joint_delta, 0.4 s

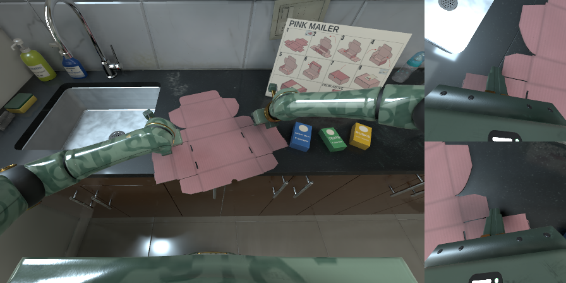R joints 87 33 -115 81 71 -43 63, 605 -184 875, 47 15 -87, 29 -96 -1, 0. L joints 50 33 -71 105 55 -107 118, 494 167 875, 48 16 -86, 31 -95 0, 0. Torso joints 378. Base. Head 0 54. Camera 127 0 1405, 58 0 -81, 0 -100 0

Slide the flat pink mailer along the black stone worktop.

R486564501715356319849500 L499559483544479598372501 B500500500 E500500
